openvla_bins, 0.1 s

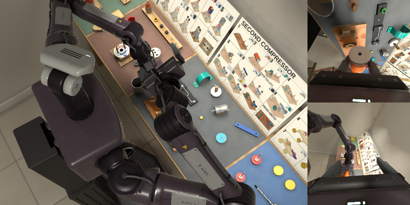R 13 -129 1089, -16 -60 78, 77 -57 -28, 110. L 34 -56 1516, 41 70 59, 89 -44 -10, 52. Base. Camera 1516, -7 -39 -92

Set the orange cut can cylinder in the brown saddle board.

128 128 128 128 128 128 255 124 137 140 120 118 124 97 128 128 128
